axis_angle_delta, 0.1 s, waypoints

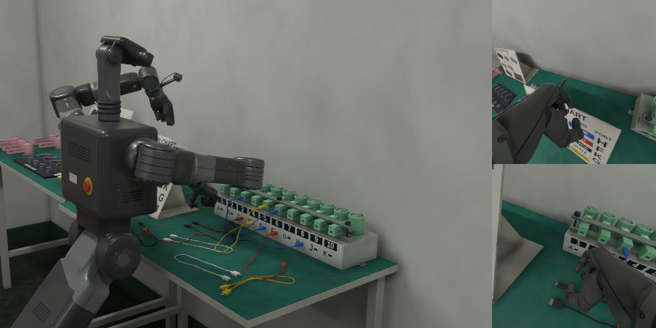R 436 194 69, -2 40 -92, 100 3 0, 11, tips 17 29 106, 18 66 107, 6 43 74, -10 41 66, -22 39 60. L 473 428 321, 14 -27 -95, -65 -75 11, 11, tips 18 -28 107, 17 -65 108, 7 -44 74, -10 -40 66, -21 -39 60. Base. Camera -779 -1593 776, 60 76 -25, 78 -62 1

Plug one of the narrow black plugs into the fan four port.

right position: 0.0 0.5 -3.1; rotation: 0.29 -0.28 0.91 0.6; gripper: 1.1; thumb: 0.0 0.0 0.0; index: 0.0 0.0 0.0; middle: 0.0 0.0 0.0; ring: 0.0 0.0 0.0; little: 0.0 0.0 0.0
left position: 0.0 0.0 0.0; gripper: 1.2; thumb: 0.0 0.1 0.0; index: 0.0 0.0 0.0; middle: 0.0 0.0 0.0; ring: 0.0 0.0 -0.1; little: -0.1 0.0 -0.1
base: 0.0 0.0 0.0
